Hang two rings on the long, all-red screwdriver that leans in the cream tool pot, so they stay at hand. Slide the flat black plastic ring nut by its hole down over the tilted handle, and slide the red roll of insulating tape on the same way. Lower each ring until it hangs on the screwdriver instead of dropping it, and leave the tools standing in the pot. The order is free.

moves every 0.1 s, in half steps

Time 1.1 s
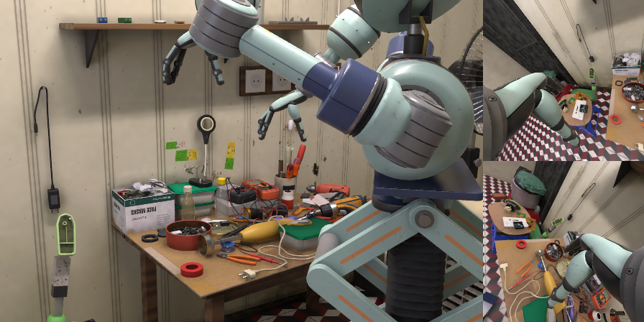C513 R530573634500600500403500523096t515488623i521606624m504606625r487607622e616468628 L474528573500600501597500476096t515512623i521394624m504394625r487393622e498496485

R503498499 L503498499
Lm500502500
Li498500500m500519499r500511501
Li496500500m500544485r500542494
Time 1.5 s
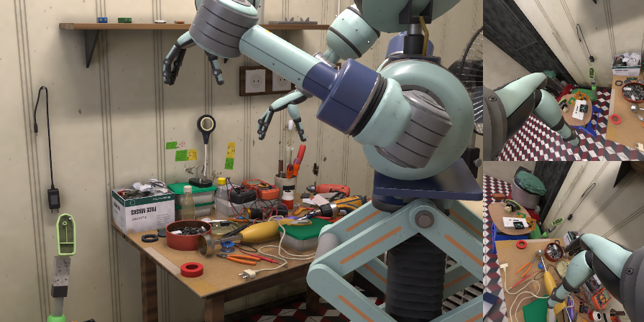C513 R530573634500600500403501523096t515488623i521606624m504606625r487607622e616468628 L474528573500600501597500476096t515512623i520394624m504406625r487400622e498496485

Li495500500m502555462r502563467
Lm502541456r503551448
Li498500500m502517469r503523456
hold
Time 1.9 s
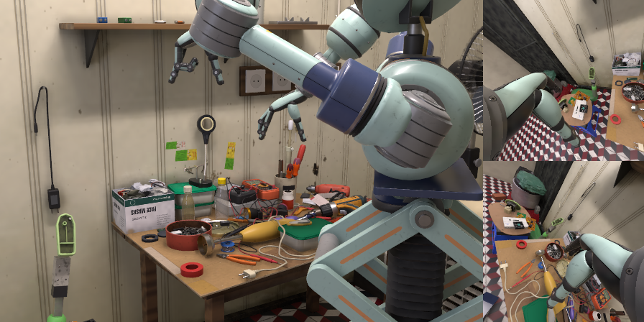C513 R530573634500600500403501523096t515488623i521606624m504606625r487607622e616468628 L474528573500600501597500476071t515512623i516395624m506456580r490460572e498496485

L503500499m500501494r500500492
Lm500500496
Rm500498500 Lm500500497
Ri498500500m500481499r500489501
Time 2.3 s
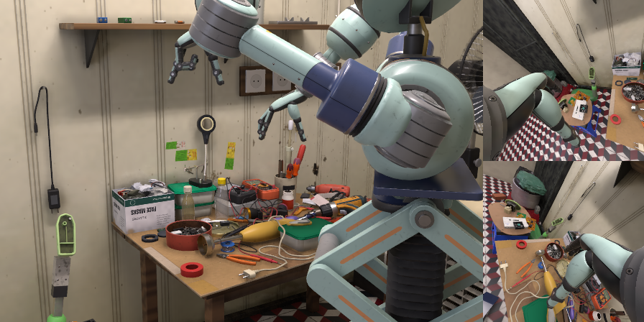C513 R530573634500600500403501523096t515488623i521606624m504606625r487607622e616468628 L474528573500600501597500476072t515512623i515395624m506456575r490460567e497496485

Ri496500500m500456485r500458494
Ri495500500m502445462r502437467
Rm502459456r503449447
Ri498500500m502482469r502478457
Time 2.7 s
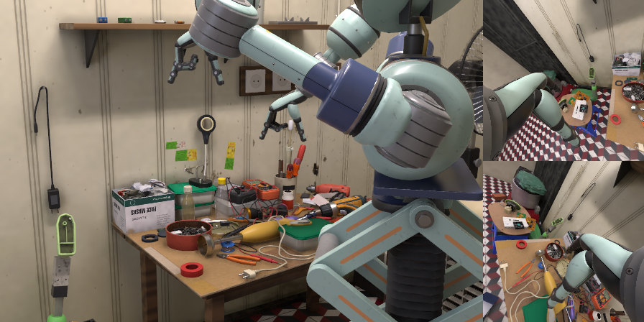C513 R530573634500600500403501523072t515488623i516604624m506545585r490540580e616468628 L474528573500600501597500476072t515512623i515394624m506456575r490460567e497496485

Rr501496479
Rm500499494r500499493
Ri499500500m500500496r500500495
R503506503t500503501i500496501 L504506502500502500500t500496501i500503501
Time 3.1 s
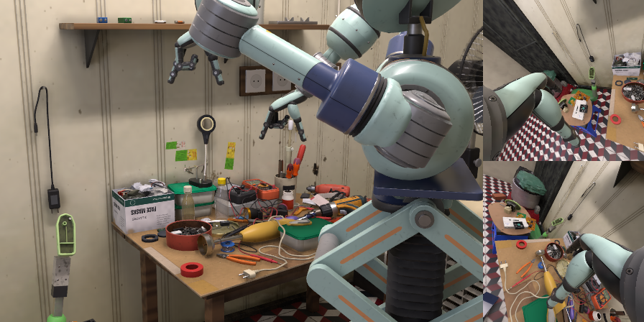C513 R530573634500600500403500523072t515488623i515605624m506543576r490539568e616468628 L474528573500600501597500476072t515512623i515394624m506456575r490460567e497496485

R501518507500502500500t500507501i500493501 L503518503500504500500t500493502i500507502
R500538515499506502500t500510501i500491501m500500499e499574586 L501540509500508500500t500492501i500510501
R496558524499510502500t500511500i500493500e499602608 L500562515500512500500t500494500i500506500
R493576532498514499500t500505500i500494500e482614605 L500582522500516500500t500496500i500504500
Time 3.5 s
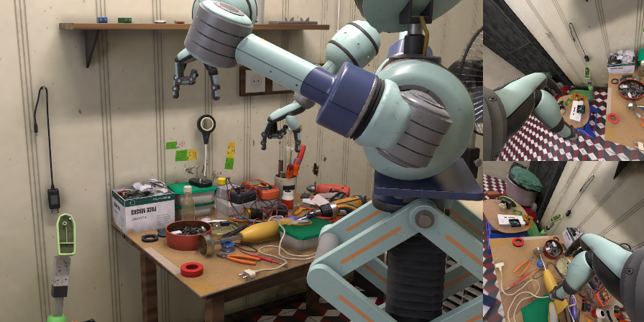C513 R528583638499600499404500528054t515500624i515594625m506543574r490540566e619481642 L474539576500600501595500469058t515503624i516404625m506456575r490460567e495500485

R494588536498516499500t500505500i500494500e474620593 L499596523500520500500t499500500
R493598538499516502500t500504501e471626581 L497606523500522500500t500495501i500508501m500500499r500499499
R492598540499516502500t500511501i500491501m500500498r500501498e470624568 L497606523500520500500t500498500i500501500
R487592538500516500500t500502500i500498500m500501500r500501500 L499606523500520500500t500497500i499502500
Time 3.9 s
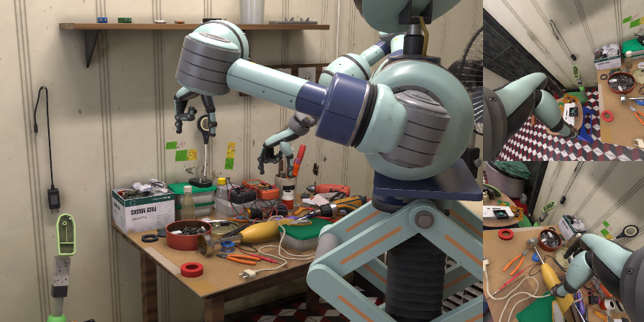C513 R525603647499600497408500539043t515507625i515586626m506543573r490540565e617505657 L473562581500600500589500455053t515500625i516409626m506456574r490460566e491512486

R477580534500516500500i500501500m500500501r500500501 L500608526502522501500t500492500i500507500m500500498r500500498
R461560527499514502500m500500501 L499604523502522501500t500500499i500498500m500500501r500500501
R444538520501514503500 L500598522500520500500t500502500m500500501r500500501
R430522517501516503500i500501500e480702511 L500596522500518500500
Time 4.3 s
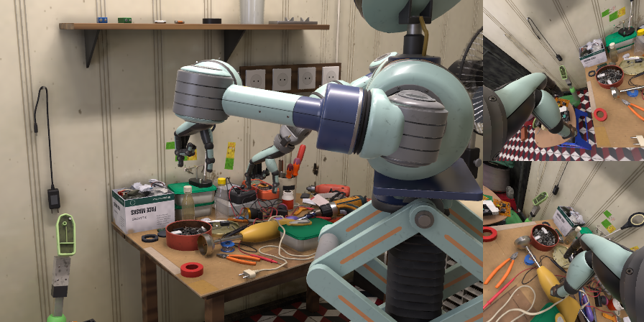C513 R514615652498600497413500550047t515505625i515589625m506544574r490540566e612529665 L472584586500600500581500442053t515499625i515407626m506456574r490459566e488525488

R419510512499516502500e464720492 L499596523502518501500t500502500
R404500501497512503500e428704475 L499598523502520501500
R400498502499514502500e399672460 L496598524500520500500
R394496504501514503500 L497598529500522500500
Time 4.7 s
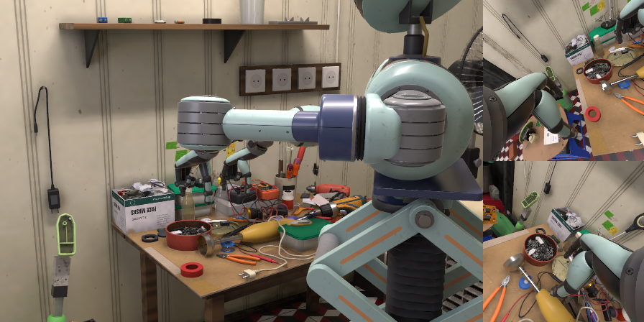C513 R493616655497600495420500560047t515504624i515589625m506544574r490540566e601567661 L471606592500600500572500430054t515500624i515406626m506456574r490459566e488538492

R394496504499514502500 L497586538502520501500
R394494506501516503500 L498570540502518501500e521570539
R394494506500516504500 L497550538500516500500e524570536
R393496507500516504500 L498534530500512500500e524560532
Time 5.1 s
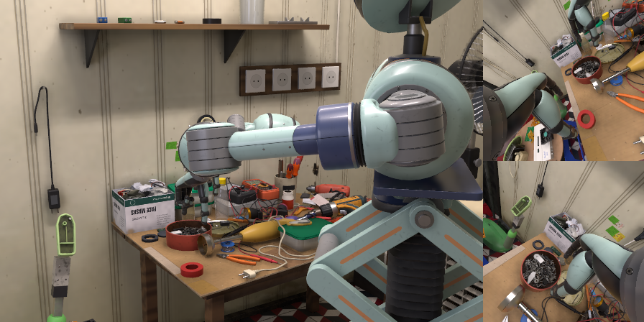C513 R471616656495600494427501569047t515504624i515589625m506544574r490540566e578580652 L470620600500600500562499421054t515500624i515406626m506456574r490459566e492551499

R394496510501516503500 L501518518e518542525
R397494509501516503500 L501506507e512528514
R402498511502516505500
R408506514502516505500
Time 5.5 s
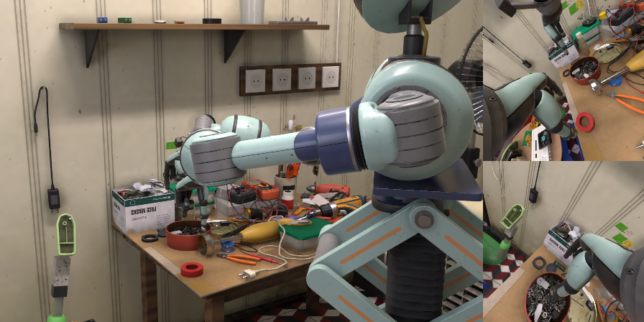C513 R448617658494600493436501577047t515504624i515589625m506544574r490540566e554580641 L470622602500600500561500420054t515500624i515406626m506456574r490459566e493557501

R420514516502514505500
R433518515500514504500
R451518514501512503500 L505498498
R469512511503508503500
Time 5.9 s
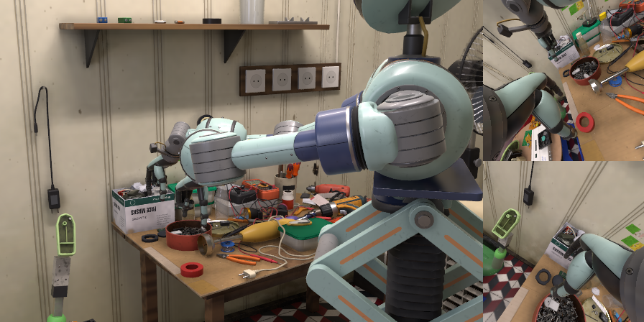C513 R435622660493599492443502582047t515504624i515589625m506544574r490540566e537574629 L470622602500600500561500421054t515500624i515406626m506456574r490459566e493556501

R486504507503506503500
R498498506
hold
R507496499
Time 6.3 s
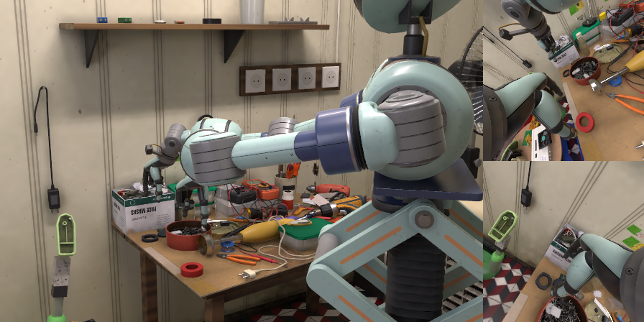C513 R432623662492599494445501583047t515504624i515589625m506544574r490540566e533571626 L470622602500600500561500421054t515500624i515406626m506456574r490459566e493556501

hold
hold
hold
hold
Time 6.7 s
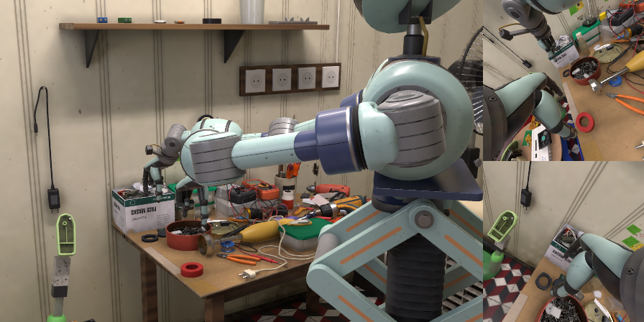C513 R432623662492599494445501583047t515504624i515589625m506544574r490540566e534572626 L470622602500600500561500421054t515500624i515406626m506456574r490459566e493556501

L505498498
R510494498 L505496498
hold
R508496497 L503498497
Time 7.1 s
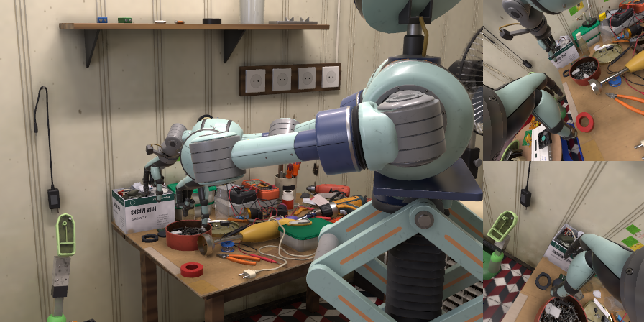C513 R432622662492599494445501583047t515504624i515589625m506544574r490540566e534572626 L470621602500600500561500421054t515500624i515406626m506456574r490459566e493556501

hold
hold
R508500497 L503502499
R508514497e480500481 L503514499e506526507
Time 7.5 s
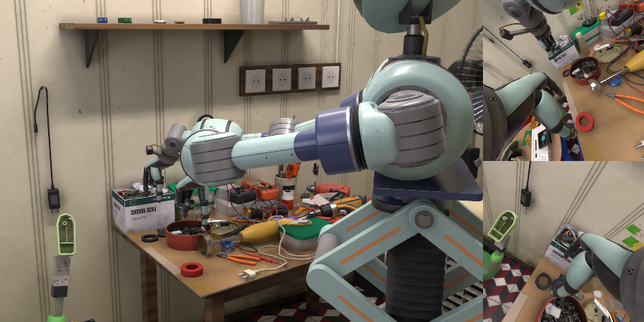C513 R432623662492599494445501583047t515504624i515589625m506544574r490540566e534572626 L470622602500600500561500421054t515500624i515406626m506456574r490459566e493557501

R508530497e479518483 L505532498e506542507
R508546497e480532481 L505548498e506554507
R507552499e477534477 L503552499e507558509
R508550497e478532476 L503550499e507556509
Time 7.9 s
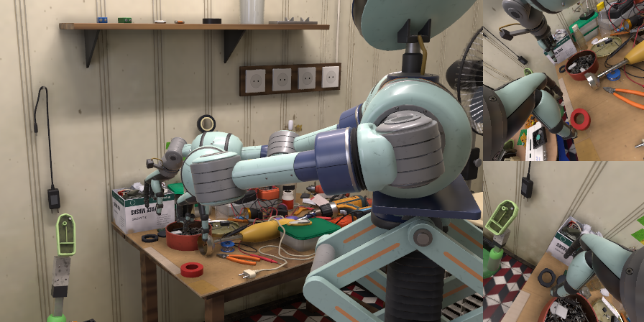C513 R432633662492599494445501583047t515504624i515589625m506544574r490540566e534580626 L470632602500600500561500421054t515500624i515406626m506456574r490459566e494566501

R508542497e479528478 L503544499e506552507
R506534496e480526481 L503538499e504548506
R508536497e480530481 L503540497e504550506
R508534497e481530483 L503536497e504546506
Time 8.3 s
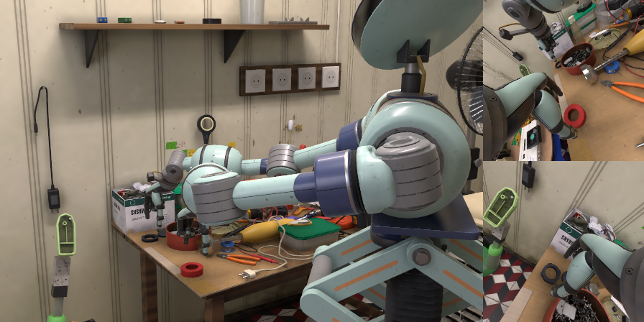C513 R432643662492599494445501583047t515504624i515589625m506544574r490540566e533590626 L470642602500600500561500421054t515500624i515406626m506456574r490459566e494576501

R506520496e482520486 L503522499e502536505
Re483502484 L503506499
hold
hold
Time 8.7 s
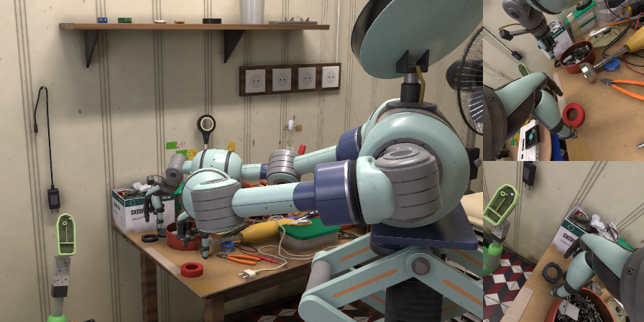C513 R432645662491599494445500583047t515504624i515589625m506544574r490540566e534594626 L470644602500600500561500421054t515500624i515406626m506456574r490459566e493579501

hold
hold
hold
Re484480487
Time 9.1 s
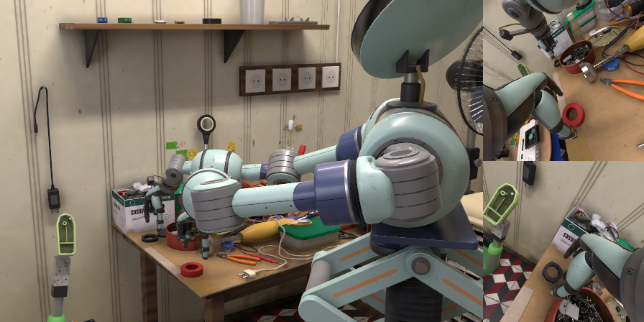C513 R432645662492599494445501583047t515504624i515589625m506544574r490540566e533594626 L470644602500600500561500421054t515500624i515406626m506456574r490459566e493579501

hold
R508494501e482478490
Re483476493
hold
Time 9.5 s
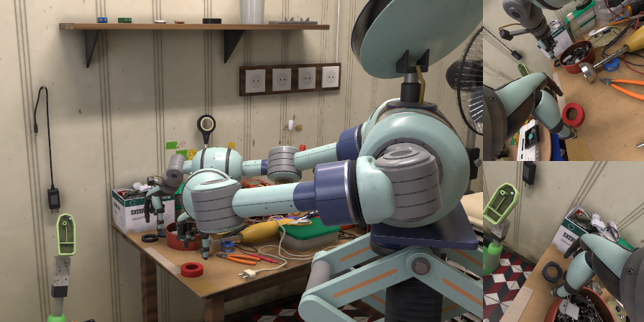C513 R432645662492599494445501583047t515504624i515589625m506544574r490540566e534591629 L470644602500600500561500421054t515500624i515406626m506456574r490459566e493579501

R507496499
hold
hold
hold
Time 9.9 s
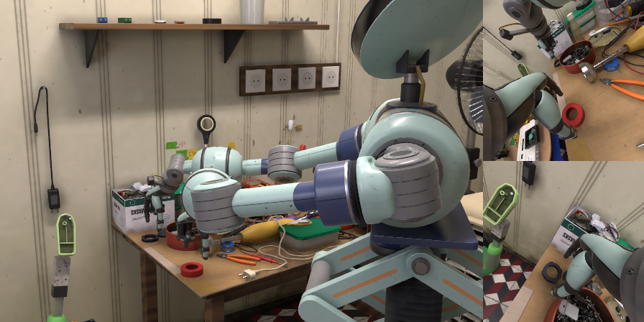C513 R432645662492599494445501583047t515504624i515589625m506544574r490540566e534591629 L470644602500600500561500421054t515500624i515406626m506456574r490459566e493579501

R505502498498500504500 L501504498
R503506499497500507500 L498512499500502500500e510528506
R500516500496500509500 L497524501e516542509
R499526502494500510500 L496532500e518540510
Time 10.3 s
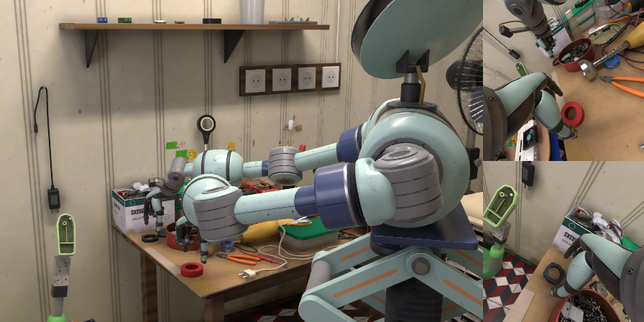C513 R431648662487599491444500583047t515504624i515589625m506544574r490540566e534592629 L469648602500600500560500420054t515500624i515406626m506456574r490459566e494583501

R501534498494500508500 L496534498
R505534498497500507500 L496534498
R507528494498500504500 L498530499
R510522496 L503522499
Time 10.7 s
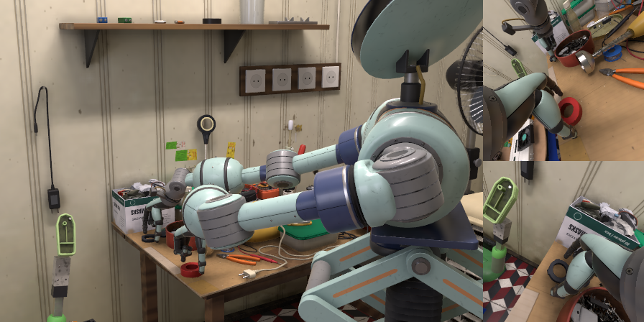C513 R430656663483598489445500583047t515504624i515589625m506544574r490540566e533593625 L468655602500600500560500420054t515500624i515406626m506456574r490459566e496587502

R511510494 L505514498
R516504494 L503508499
R516504494
L503500499
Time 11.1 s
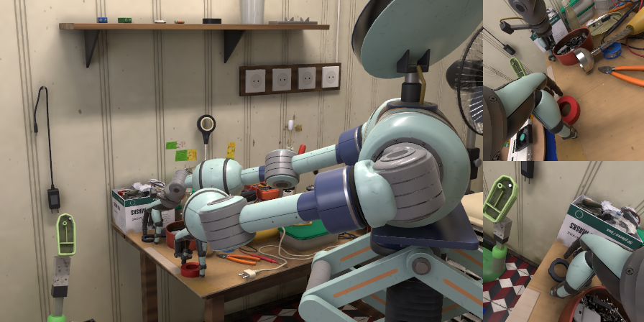C513 R430657663483598488445500583047t516505624i515589625m506544574r490540566e532593624 L468657602500600500560500420054t515500624i515406626m506456574r490459566e497589503

Rt499499500
hold
Rt499501500i500498500 Lt500499500
R514502493t499505500i500495500 L503498497t500495500i500504500
Rt500509500i500491500 L506498496t500492500i500507500
R514500493t500512500i500489500 Lt500490500i500510500
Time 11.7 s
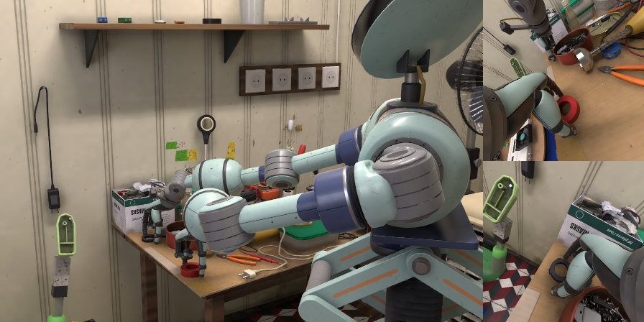C513 R429657662483598489445500583042t515507624i515585625m506544574r490540566e531593624 L469657602500600500560500420045t515494624i515412626m506456574r490459566e497589502

R513500495t500512500i500488500 L503500497t500489500i500510500
Rt500511500i500488500 Lt500489500i500510500
Rt500510500i500495500 Lt500496500i500506500
Rt500505500 Lt500496500m500500499r500500499
Ri501494499m500500499r500500499 Lt501490499i501511499m500500497r500500497
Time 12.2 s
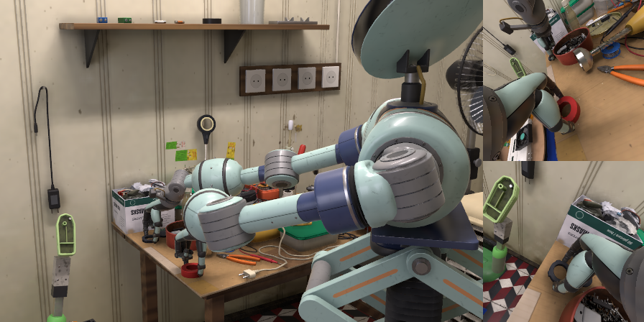C513 R429656662483598489445500583031t515514625i515576626m506543574r490540566e531593624 L469657602500600500560500420037t515489625i515418626m506456574r490459566e497589502

Rt500510499i501487498m500500497r500500497 Lt501484498i501516498
Rt501516497i502482496 Lt501484498m500500497r500500497
Rm500500497r500500497 Lt501481497i502518497m500500497r500500497
Rt501519497i502482496m500500497r500500497 Lm500500497
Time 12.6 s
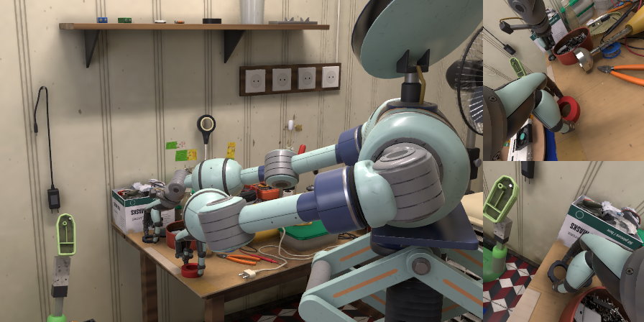C513 R429657662483598488445500583030t516514624i515573625m506543571r490540564e531593624 L469657602500600500560500420035t515487624i515418626m506456571r490459563e497589502

Rm500500497 L503498499m500500497r500500497
R513494495i501483496m500500497r500500497 L503492499t501482498i501518498m500500497
R513486495m500500497r500501497 L503482497m500500497r500499497
R512468492499496502500 L500466494500498500500
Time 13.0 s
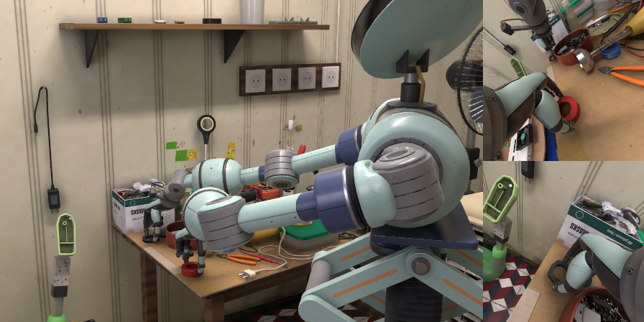C513 R429656662483598489445500583029t516514624i514573625m506544567r490541560e532593625 L469656602500600500560500420035t515487624i516418625m506456566r490459559e496588502

R513450490499494502500m500500497r500501497 L498450490500496500500m500500497r500499498
R515432485499488502500e516488528 L493430486501494498500
R517416479500482500500 L489412480502490496500m500499498r500499498
R521404476500478500500t500520497i503483497m500501498r500501499 L485400474504488495500
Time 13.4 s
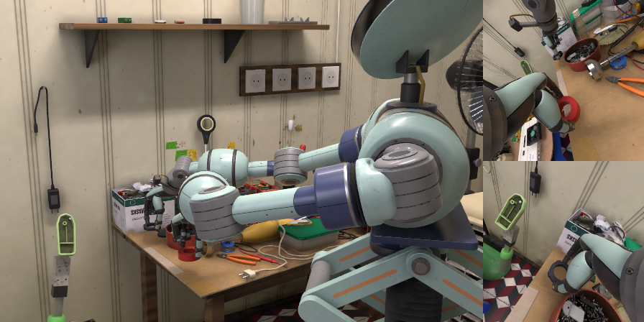C513 R432643660484598488438500578029t516514624i514573625m506544564r490542557e539593634 L466642599501600501564500423035t515487624i515418625m506456563r490458557e492581498

R524400469500476500500 L484396472504486495500
R529414460498476499500 L476404464502484494500
R536434450498474499500 L468414456503484493500
R548460437498474499500 L457426443505486493500
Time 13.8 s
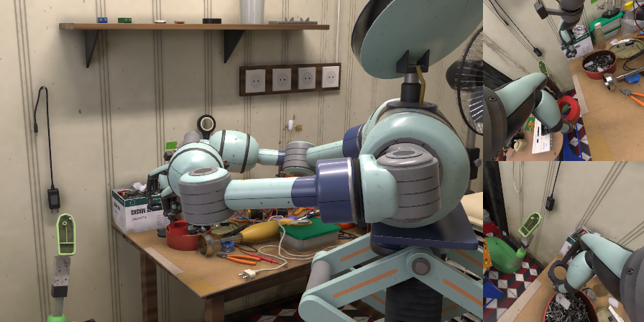C513 R438625652486598485425499566029t515515624i515573626m506545563r490542556e547590643 L461621592505600505572500431035t515487624i515418625m506455563r490457556e488570490

R557482424498476499500 L449438431504486495500e487484447
R562498418498478499500 L445448425504486495500e490492446
R565504412498478499500 L442450420502484494500e493490445
R564510414498478499500e530514510 L442454422502486494500
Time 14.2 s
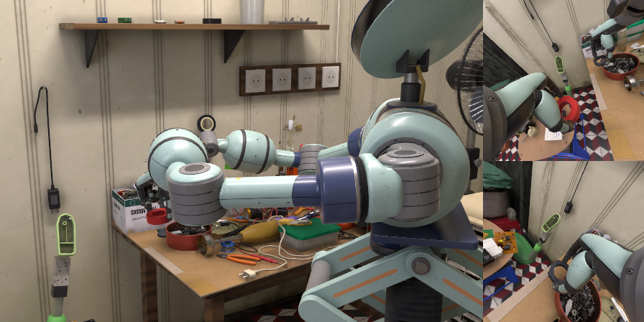C513 R451624634489598483415499552029t515515624i515573626m506545563r490542556e558594649 L449609576508599509580499439035t515487624i515418625m506455563r490457556e485566476

R560514419498480499500 L444456427504486495500
R553528429498482499500 L453462435504488495500
R544546440498486499500 L465472449502492496500
R534562456 L478480469501494498500
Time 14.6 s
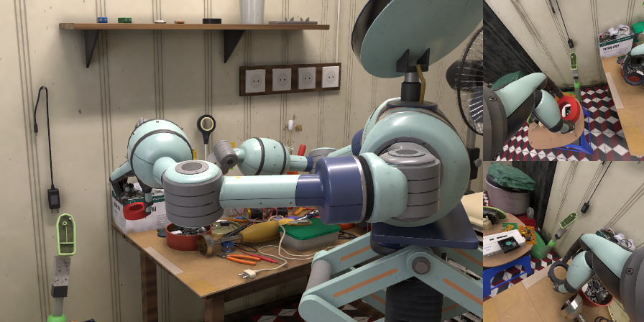C513 R462630619491598482409499541029t515515624i515573626m506545563r490542556e566597651 L438601562511599512584497446035t515487624i515418625m506455563r490457556e485563466

R527574466 L491488485
R522576472 L500496496
R520576478500498500500t502518497i502482496r500501500 L501498498
R516566483
